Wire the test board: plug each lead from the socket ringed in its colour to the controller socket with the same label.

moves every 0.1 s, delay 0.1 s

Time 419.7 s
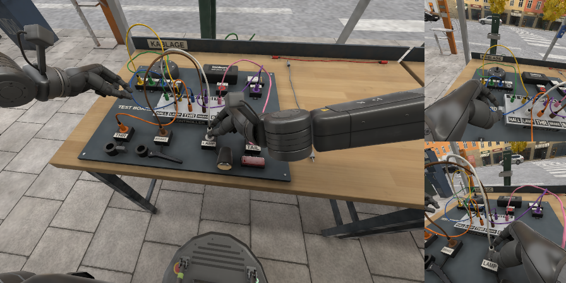C555 R499590324434575508512500599000t515536625i516559627m507545565r490542559l479540553e604534287 L441575345565574516523500403001t515465624i516442625m506456574r490460566l479461559e366551253

Rt501513495i502486495l500501498
Rt501515495i503485495
Rr499500499
Rm500500499
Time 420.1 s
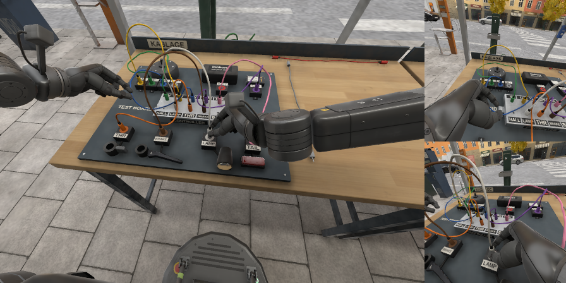C555 R499590324434575508512500599000t515537624i516558627m507545564r490543557l478542551e604534287 L441575345565574516523500403001t515465624i516442625m506456574r490460566l479461559e366551253

R500500498501500499500t501519493i502481493
R500501498501501497500t502522491i503478491
R500502498501502496500
R500504498 L500499499
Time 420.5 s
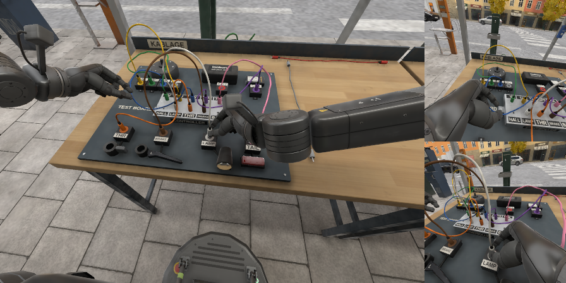C555 R499590323436576509512499599000t515537624i516558627m507545563r489543556l478542551e603533288 L441574345565574516523500403001t515465624i516442625m506456574r490460566l479461559e366551253

R500505499t502521492
R501505499
R501504500
hold
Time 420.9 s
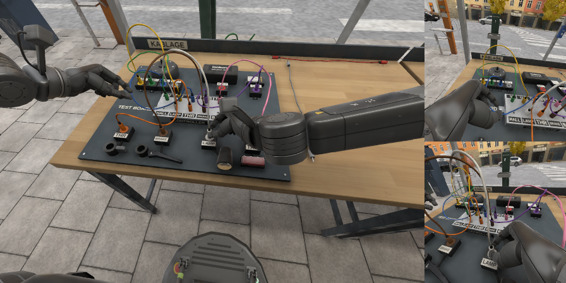C555 R499591323437577510513498599000t515538624i518559627m507545563r489543556l478542551e602534289 L441575345565574516523500403001t515465624i516442625m506456574r490460566l479461559e366551253

R501503499
hold
hold
Rt501518493i501480492
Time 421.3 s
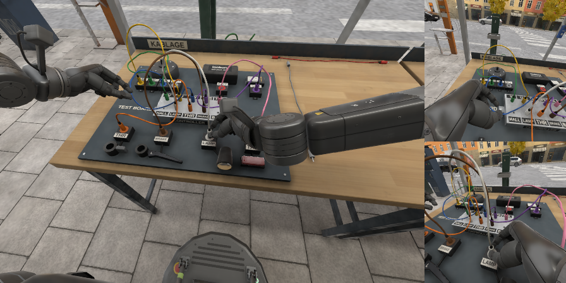C555 R499592323437577510513498599000t515538624i518559627m507545563r489543556l478542551e602534289 L441575345565574516523500403001t515465624i516442625m506456574r490460566l479461559e366551253

Rt500508498i500492498
Rt500499500i501500500
Rt500499500i501501500
Rt500498500i501501500
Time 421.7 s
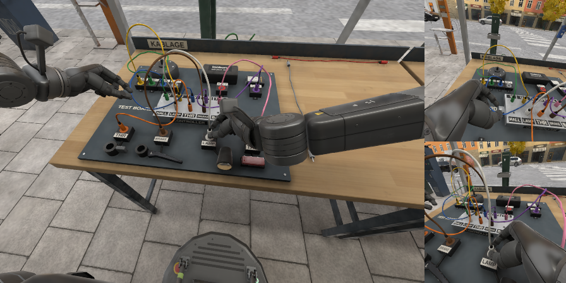C555 R499592323437577510513498599001t515536624i517560627m507545563r489543556l478542551e602534289 L441575345565574516523500403001t515465624i516442625m506456574r490460566l479461559e366551253

Rt500498500i501502500
Rt500496500i500504500m500500501
Rt500495500i499504499m500499505r500498504l500499504
Rt500497500i498502499m499499506r500499504l500499503
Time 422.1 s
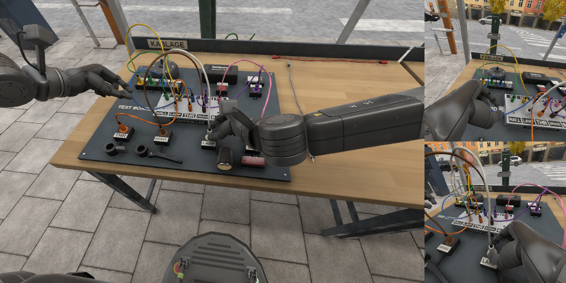C555 R499592323437577510513498599006t515533624i518563627m507545563r489543557l478542551e602534289 L441574345565574516523500403001t515465624i516442625m506456574r490460566l479461559e366551252

Ri498500499m499500506r501497505l501498506
R501499499500500499500m500500503r500499506l501499504
R500497500499500493500t500498500i499501500m500500502l500500503
R498495500498500485500m500500502l500500502e474467506
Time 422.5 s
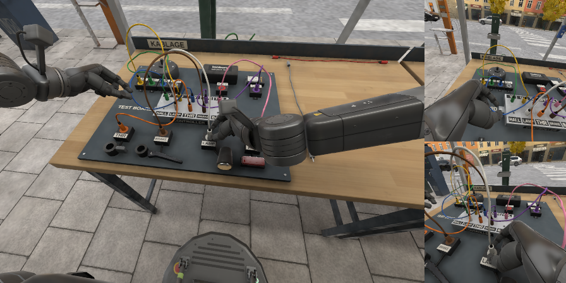C555 R499593323438578510513498599008t515531624i515564626m506544570r490540564l478539557e601534289 L441574345565574516523500403001t515465624i516442625m506456574r490460566l479461559e366551252

R495493500497499480500m500500502
R495493499497499478500m500500502r500500501
R496493499496500478500m500500502l501500501 L501498499
R497494499496500479500i500499499m500500502
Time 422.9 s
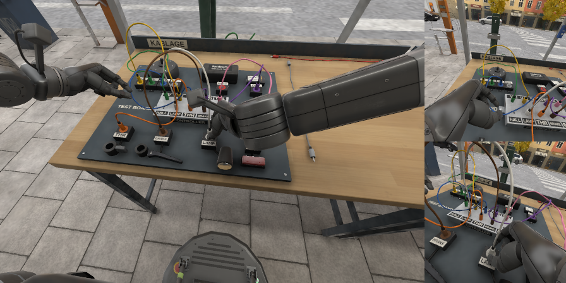C555 R498591323462592506512499599011t515529624i515565626m506544572r490540566l478539559e590520290 L441574345565574516523500403001t515465624i516442625m506456574r490460566l479461559e366551252

R498496499498500486500m500500502
Re487492500
R501499499500500499500
hold
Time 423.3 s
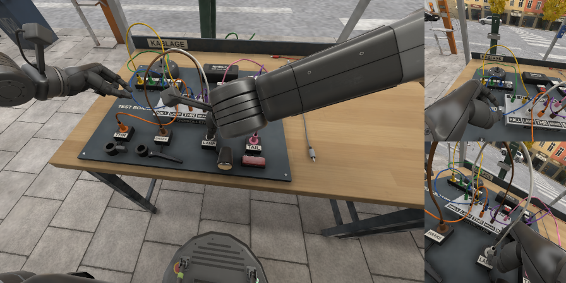C555 R498590323478597503512499599010t515529624i515564625m507544574r490540566l479539559e579513291 L441574345565574516523500403001t515465624i516442625m506456574r490460566l479461559e366551252

hold
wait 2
R500499500
hold
hold
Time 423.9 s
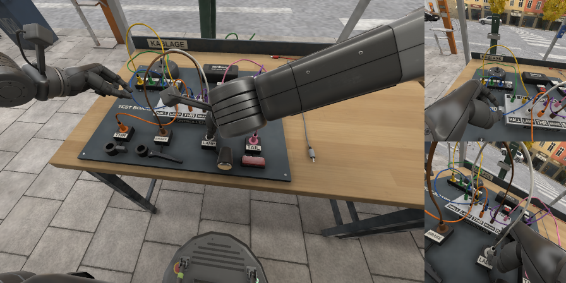C555 R498590323478598503512500599010t515529624i515564625m507544574r490540566l479539559e579512291 L441574345565574516523500403001t515465624i516442625m506456574r490460566l479461559e366551253

hold
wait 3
Rt500503500i500499500
R501499499499500500500t500505500i500497500
Rt500505500
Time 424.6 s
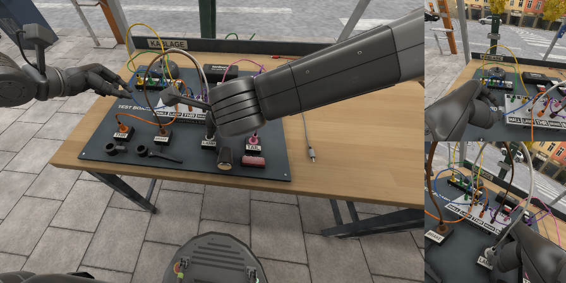C555 R498590323478598503512500599009t515530624i515564625m507544574r490540566l479539559e579513291 L441574345565574516523500403001t515465624i516442625m506456574r490460566l479461559e366551253

Rt500505500i500496500
Rt500505500i500496500
Rt500505500i500496500
R501500498t500501500i500499500
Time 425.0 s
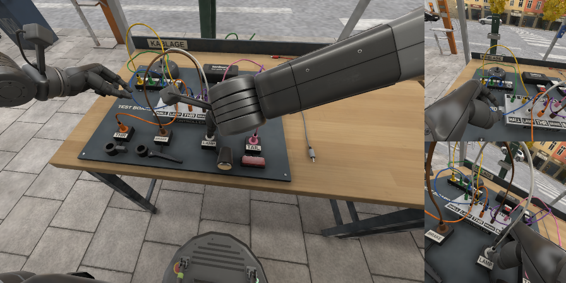C555 R498590323478598502512501599002t515535625i515561625m507544574r490540566l479539559e579513291 L441574345565574516523500403001t515465624i516442625m506456574r490460566l479461559e366551253

R501500498501500500500t502515494i503486495m500500498r500500498l500500499
R501501499t503528487i505473487m500500497r500500497l500500497
R501502499t505537480i507465480m500500497
R501504498t505535481m500500497r500500497l501501497
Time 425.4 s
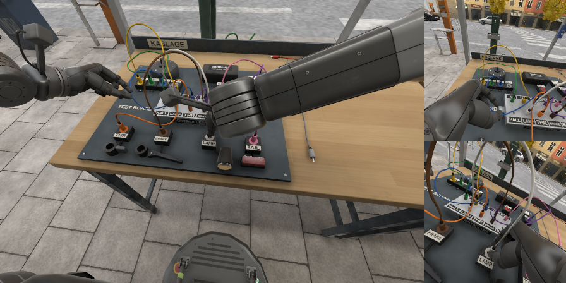C555 R498590323478598503512500599000t515538624i517559625m507544572r490540564l478540558e579513291 L441574345565574516523500403001t515465624i516442625m506456574r490460566l479461559e366551253

R501506497i506465480m500500497r500500497l501501498
R502509497m500500497l501501498
R502512497m500500497r500500497l500500498
R502513497499500499500
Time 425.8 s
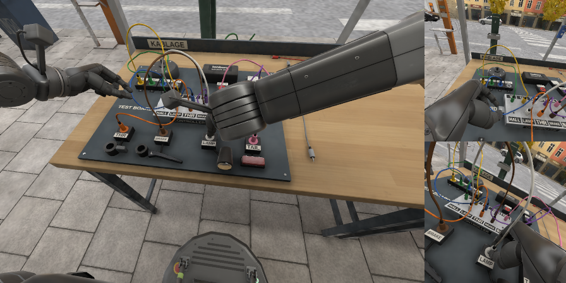C555 R498591324478597504512499599000t515539623i516559625m507544568r490540561l479541555e579513292 L441574345565574516523500403001t515465624i516442625m506456574r490460566l479461559e366551253

R502512498m500500497r500501497l500500498
hold
Rt505535481m500500497r500501498l500501498
hold
R502509498
R502507498m500501498r500501499
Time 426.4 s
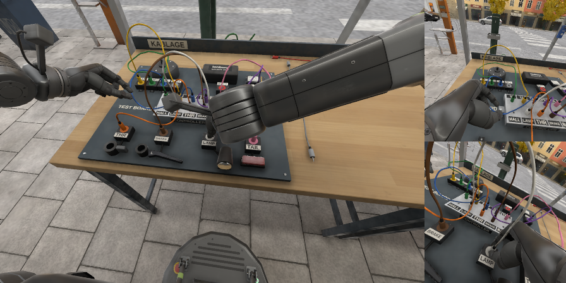C555 R498592323478597504512498599000t515539623i517559625m507544564r490541557l478541552e579514292 L441574345565574516523500403001t515465624i516442625m506456574r490460566l479461559e366551253

R501503499499500500500
R501501499500500500500
R501500499r500501499e498496499
R501499499
hold
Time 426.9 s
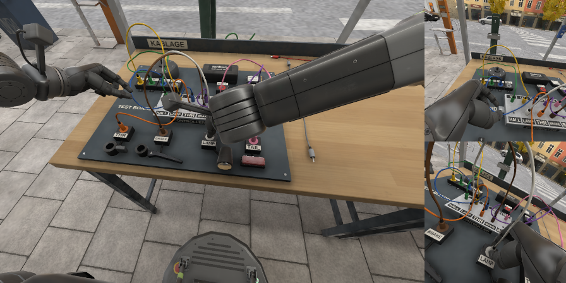C555 R498592323478597505512498599000t515538624i516559625m507545562r490542556l478541551e578513292 L441574345565574516523500403001t515465624i516442625m506456574r490460566l479461559e366551253

hold
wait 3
R502499498
hold
hold
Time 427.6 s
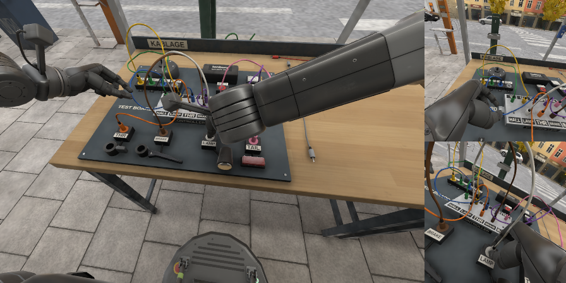C555 R498592323478597504512498599000t515538624i516559625m507545562r490542556l478541551e578513291 L441574345565574516523500403001t515465624i516442625m506456574r490460566l479461559e366551253

Rt504527487i504473487
Rt501510497i501490497
Rt500499500i500501500
Rt500499500
Rt500498500i500501500
Rt500498500i500501500
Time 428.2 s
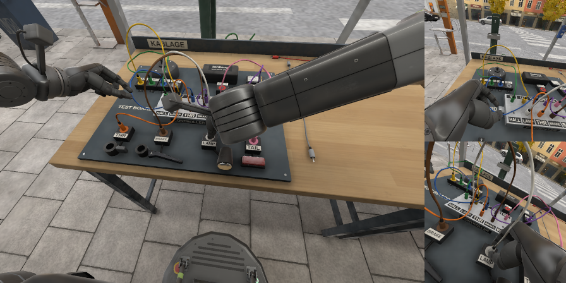C555 R498592323478597504512498599002t515536624i517562626m507545562r490542556l478541551e579513291 L441574345565574516523500403001t515465624i516442625m506456574r490460566l479461559e366551253

Ri500502500
hold
R501498499t500498500i500502500 L501497499t500503500i499496500
R505492499t500495500i499501500m500499505r500498503l500499503 L501487499t500506500i499494500
R511484498t500495500m500499506r500498506 L501474499
R517475497m500501507r500498506 L501461499
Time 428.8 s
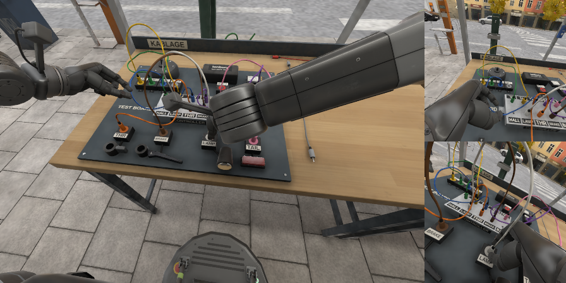C555 R499591323478597504512499599007t514533624i516564626m507545563r490542557l478541552e579513291 L441573345565574516523500403005t515468624i515439625m506456574r490460566l479461559e366551253

R521469496m500498505r500500503l501498503 L501454498
R522462497m500498504r500500502l501498503e526482476 L501449498
R522457497m499499504r500500502l501499503e525482473 L503448498
R521451498500500501500e526485472 L507451498499502502500
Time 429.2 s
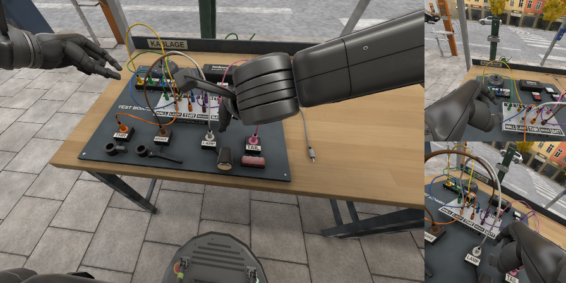C555 R507579322478597504512498599009t514530624i516564626m507543571r490540562l479539556e589507283 L441555345565574516523500403010t515471624i515436625m506456574r490460566l479461559e367548257

R524449499500500502500i499500500r500500502l500500502e528489471 L513457496499504505500
R529447501500500502500m500501501r500500502e530493470 L522466493499507509500
R534447501499499503500e531499470 L529475490498509512500e517478530
R537449501499499503500l500500501e530503471 L532485490498510513500
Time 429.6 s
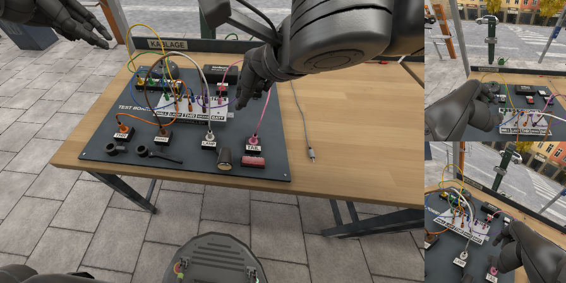C555 R516559322476597505512498599009t514530624i515565626m506543573r490540565l479539559e601502271 L445538344561579511518500402010t515471624i515436625m506456574r490460566l479461559e372543268

R537452501500500503500e526504474 L530491491499509512500
R532460500500500503500e519505480 L519497493499506508500
R525467500e514504485
R514481500e507502492
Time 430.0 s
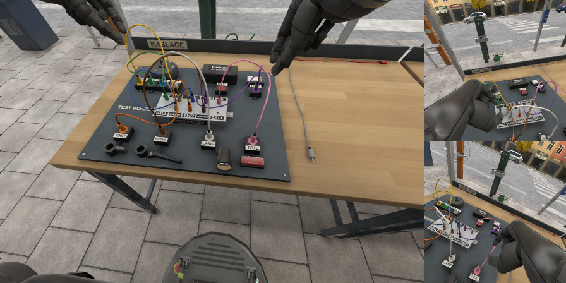C555 R530540323471596504512500599010t514530624i515565626m506544574r490540566l478539559e611504261 L455535340548588503506500400010t515471624i515436625m506456574r490460566l479461559e377535278

R505492499500500500500
hold
R500499499
hold
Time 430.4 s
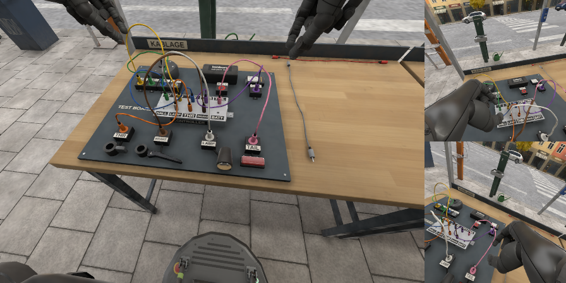C555 R534535323471596503511500599010t514530624i515565626m506544574r490540566l478539559e613505258 L456535340548588502506500400010t515471624i515436625m506456574r490460566l479461559e378535278

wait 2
B502495500
L501499499 B506487500
B510478500
B513470500
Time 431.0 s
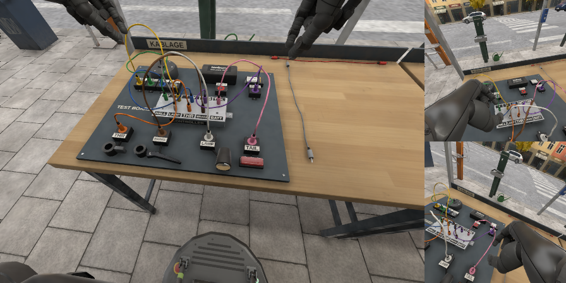C555 R534534323471596503511500599010t514530624i515565626m506544574r490540566l478539559e615505259 L456535340548587503506500400010t515471624i515436625m506456574r490460566l479461559e379535278

B516462500
B520455501
B523449501
B524445500
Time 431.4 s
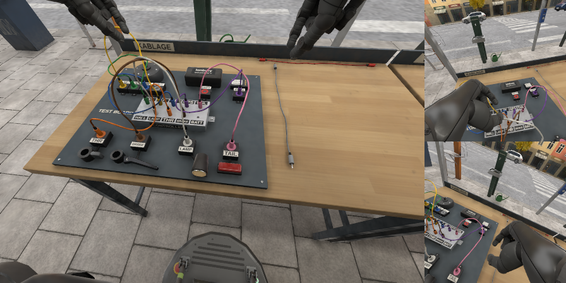C555 R534535323471596503512500599010t514530624i515565626m506544574r490540566l478539559e614505259 L456535340548588503506500400010t515471624i515436625m506456574r490460566l479461559e379535279

B526440500
B527439500
B527438500
B527439500
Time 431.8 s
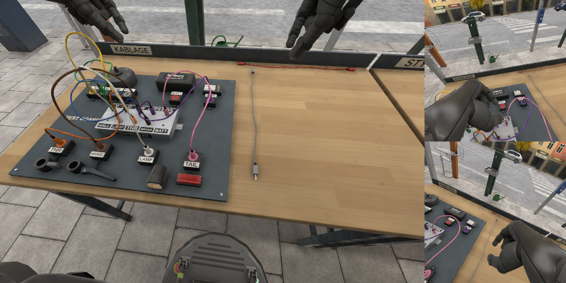C555 R534535323471596503512500599010t514530624i515565626m506544574r490540566l478539559e614505258 L456535340548588503506500400010t515471624i515436625m506456574r490460566l479461559e378535278

B526439501
B525442501
B523447500
B521452500
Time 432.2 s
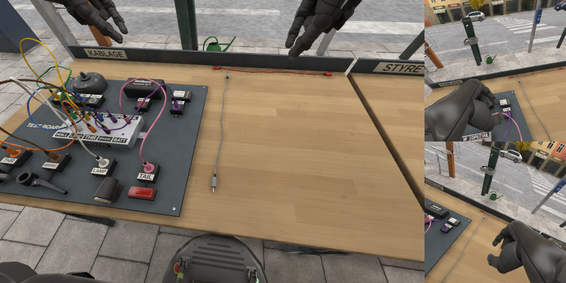C555 R533535323471596503511500599010t514530624i515565626m506544574r490540566l478539559e613504258 L456535340548588502506500400010t515471624i515436625m506456574r490460566l479461559e377535278

B518459500
B515466500
B511475500
B508483500
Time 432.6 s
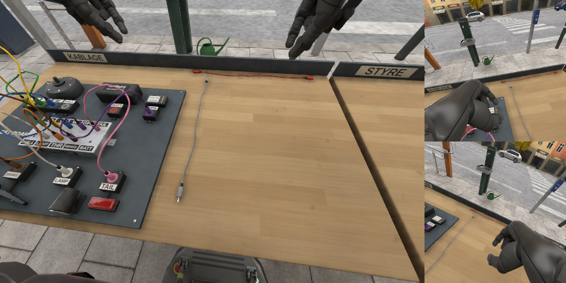C555 R533535323470595503511500599010t514530624i515565626m506544574r490540566l478539559e612504258 L456535340548588502506500400010t515471624i515436625m506456574r490460566l479461559e377535277

B504492500
hold
hold
hold
